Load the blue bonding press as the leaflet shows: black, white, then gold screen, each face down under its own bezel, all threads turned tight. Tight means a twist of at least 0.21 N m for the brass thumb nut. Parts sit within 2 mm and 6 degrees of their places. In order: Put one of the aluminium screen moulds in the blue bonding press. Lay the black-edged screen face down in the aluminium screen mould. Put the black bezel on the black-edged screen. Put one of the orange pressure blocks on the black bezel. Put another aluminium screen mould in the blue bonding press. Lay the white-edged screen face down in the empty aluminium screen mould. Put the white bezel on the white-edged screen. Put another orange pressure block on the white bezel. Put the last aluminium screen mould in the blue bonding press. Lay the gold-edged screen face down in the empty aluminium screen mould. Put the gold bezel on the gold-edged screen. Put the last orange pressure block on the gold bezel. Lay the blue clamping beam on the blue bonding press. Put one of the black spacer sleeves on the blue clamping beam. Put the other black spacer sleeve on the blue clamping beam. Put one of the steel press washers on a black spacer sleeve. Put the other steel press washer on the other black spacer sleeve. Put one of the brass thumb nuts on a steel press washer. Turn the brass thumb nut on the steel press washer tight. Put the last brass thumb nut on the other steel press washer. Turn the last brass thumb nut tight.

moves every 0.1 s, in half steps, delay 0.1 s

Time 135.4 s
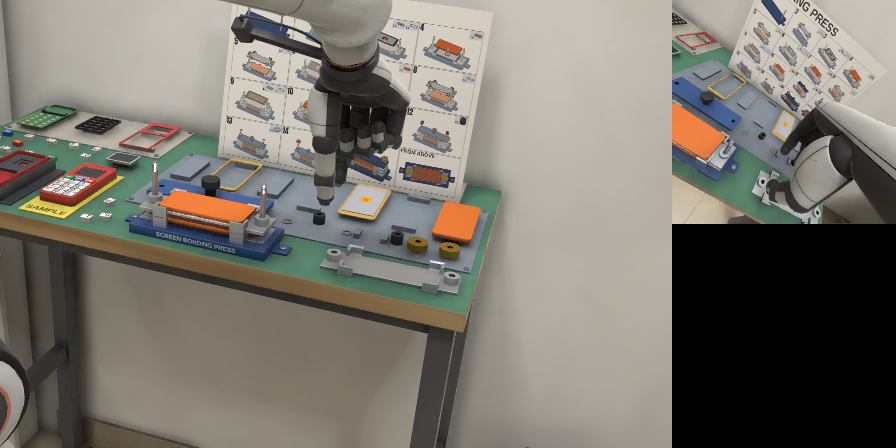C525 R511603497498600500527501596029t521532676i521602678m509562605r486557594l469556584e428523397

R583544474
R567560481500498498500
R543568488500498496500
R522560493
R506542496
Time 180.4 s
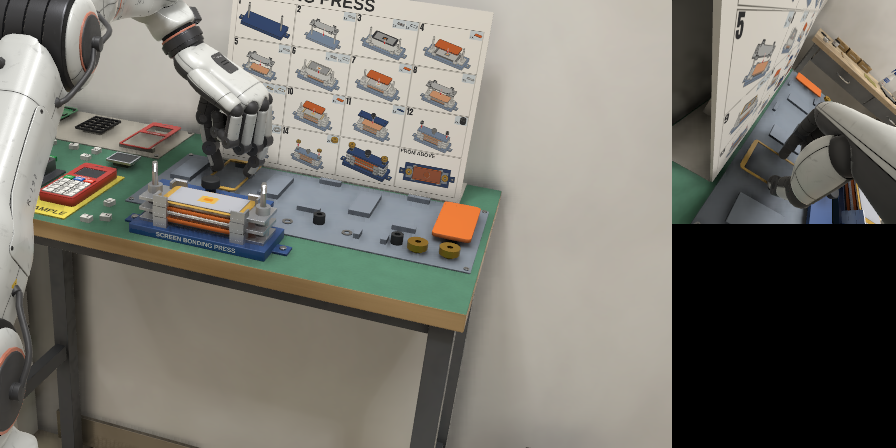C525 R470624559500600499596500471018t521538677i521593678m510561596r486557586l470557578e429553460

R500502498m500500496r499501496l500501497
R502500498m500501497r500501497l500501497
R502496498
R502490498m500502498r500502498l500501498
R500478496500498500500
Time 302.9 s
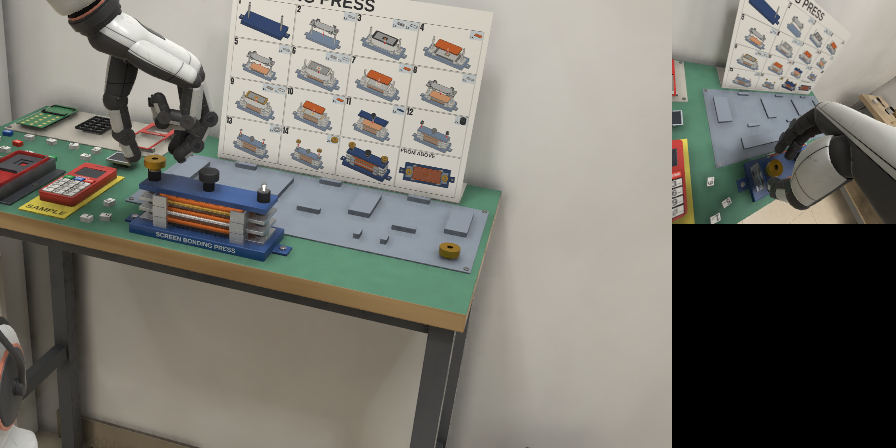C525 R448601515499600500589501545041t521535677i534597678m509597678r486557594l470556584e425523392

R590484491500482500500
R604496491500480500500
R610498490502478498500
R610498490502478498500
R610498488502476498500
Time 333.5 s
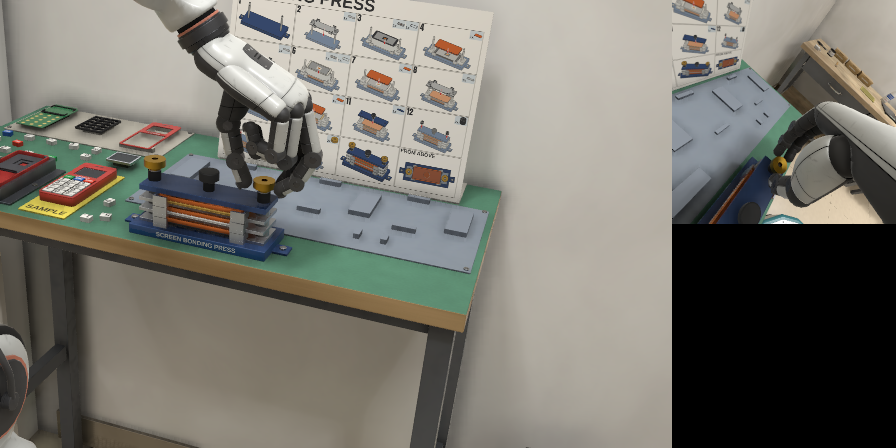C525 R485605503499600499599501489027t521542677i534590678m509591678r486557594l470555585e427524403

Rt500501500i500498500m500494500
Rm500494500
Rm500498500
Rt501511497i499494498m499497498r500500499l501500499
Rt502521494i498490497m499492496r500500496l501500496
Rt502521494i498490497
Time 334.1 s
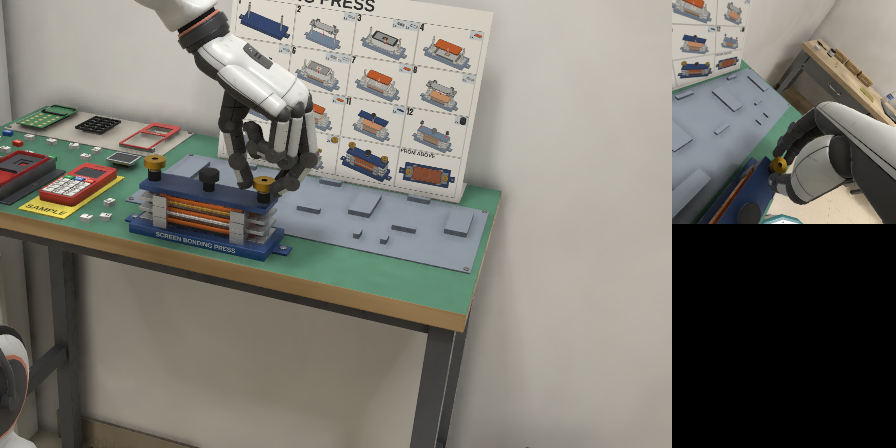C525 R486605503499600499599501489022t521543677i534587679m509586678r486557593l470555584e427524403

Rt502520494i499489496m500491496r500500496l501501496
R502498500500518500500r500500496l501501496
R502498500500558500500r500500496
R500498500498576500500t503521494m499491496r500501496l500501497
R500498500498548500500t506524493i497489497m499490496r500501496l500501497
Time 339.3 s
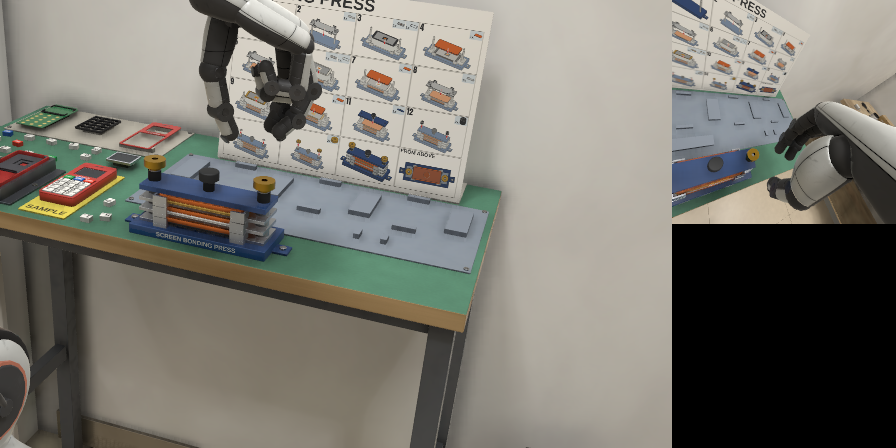C525 R482583491500600499588500548040t521536677i534597678m509597678r486557594l470555584e417525375

hold
hold
hold
hold
hold
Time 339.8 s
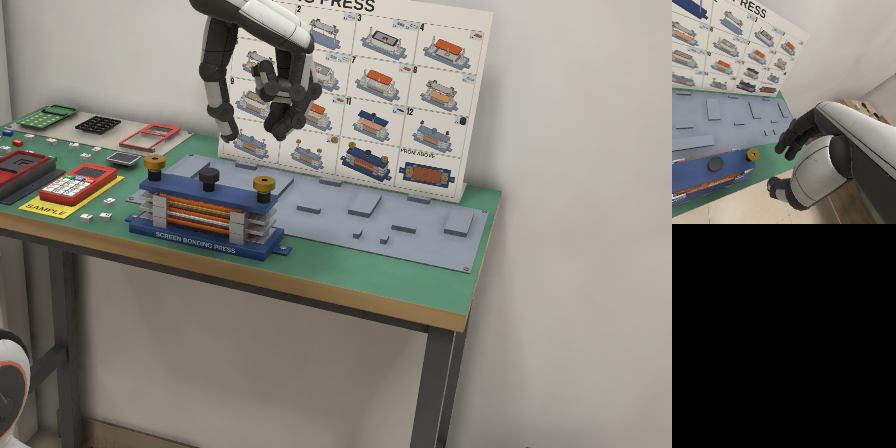C525 R482583491500600499588500548040t521536677i534597678m509597678r486557594l470555584e417525375

done
